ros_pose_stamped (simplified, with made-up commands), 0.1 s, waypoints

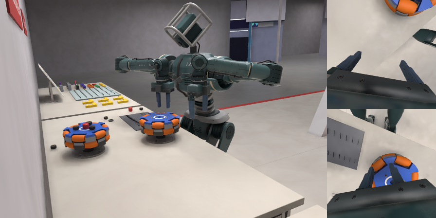R 313 54 144, -3 0 -100, -30 95 1, 42. L 361 340 173, 0 -1 -100, -96 -27 0, 110. Base. Camera 1181 1083 480, -62 -74 -26, -76 65 -4
right_pose: {position: {x: 0.3128, y: 0.0544, z: 0.1444}, orientation: {x: 0.154, y: -0.988, z: -0.002, w: 0.014}}
right_gripper: {position: 0.0424}
left_pose: {position: {x: 0.3611, y: 0.3399, z: 0.1729}, orientation: {x: 0.796, y: -0.605, z: 0.001, w: 0.003}}
left_gripper: {position: 0.1100}
base: {forward: 0.0000, left: 0.0000, turn_left: 0.000}

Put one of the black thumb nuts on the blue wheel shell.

right_pose: {position: {x: 0.3241, y: -0.0009, z: 0.1426}, orientation: {x: 0.254, y: -0.967, z: -0.002, w: 0.016}}
left_pose: {position: {x: 0.3612, y: 0.3395, z: 0.1730}, orientation: {x: 0.793, y: -0.610, z: -0.001, w: -0.001}}
base: {forward: 0.0000, left: -0.0002, turn_left: 0.000}
